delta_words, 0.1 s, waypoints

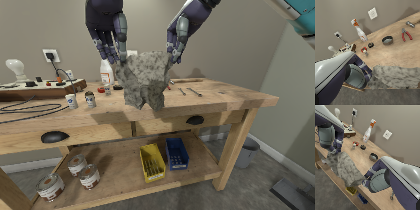R 44 -1 347, -19 98 -10, -44 0 90, 0, tips 15 41 123, 21 54 121, 4 48 124, -12 48 120, -27 74 108. L -98 0 317, 11 99 8, 59 0 -81, 0, tips 16 -45 119, 21 -58 122, 4 -54 122, -12 -52 120, -27 -54 107. Camera 183, 0 41 91, 100 0 0

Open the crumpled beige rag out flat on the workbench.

R left 1 down 1 near 2 tipaway 0t501515494i499492498m501495498r500500500l500500500 L near 1 tipaway 0t501491496i499508498m500502499r500500500l500499501
